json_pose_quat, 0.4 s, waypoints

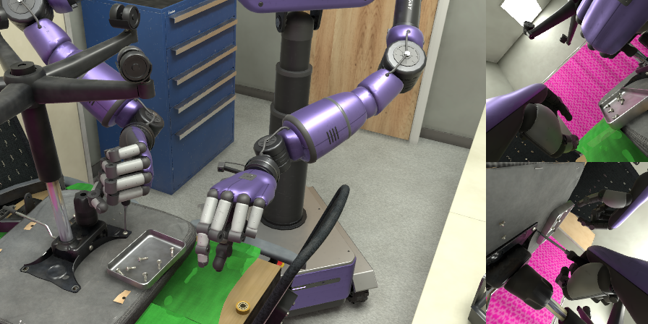R 595 -744 913, 51 -86 9, 86 51 -1, 0, tips 61 114 179, 35 73 111, 9 70 111, -18 66 103, -39 65 96. L 755 -480 792, 57 -41 -71, -52 49 -70, 24, tips 26 -47 218, 36 -117 220, 4 -76 130, -17 -70 115, -37 -68 104. Camera 1647 -705 1605, -81 26 -52, 29 96 2
{"right": {"position": [0.595, -0.744, 0.913], "rotation": [0.640, 0.332, 0.589, -0.366], "gripper": 0.000, "thumb": [0.061, 0.114, 0.179], "index": [0.035, 0.073, 0.111], "middle": [0.009, 0.070, 0.111], "ring": [-0.018, 0.066, 0.103], "little": [-0.039, 0.065, 0.096]}, "left": {"position": [0.755, -0.480, 0.792], "rotation": [0.190, -0.380, 0.843, -0.330], "gripper": 0.024, "thumb": [0.026, -0.047, 0.218], "index": [0.036, -0.117, 0.220], "middle": [0.004, -0.076, 0.130], "ring": [-0.017, -0.070, 0.115], "little": [-0.037, -0.068, 0.104]}}

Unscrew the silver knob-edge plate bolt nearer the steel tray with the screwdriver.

{"right": {"position": [0.607, -0.738, 0.914], "rotation": [0.658, 0.293, 0.613, -0.325], "thumb": [0.061, 0.115, 0.178], "index": [0.036, 0.073, 0.111], "middle": [0.009, 0.071, 0.111], "ring": [-0.018, 0.066, 0.102], "little": [-0.038, 0.066, 0.095]}, "left": {"position": [0.754, -0.480, 0.793], "index": [0.034, -0.117, 0.220], "middle": [0.003, -0.077, 0.130]}}
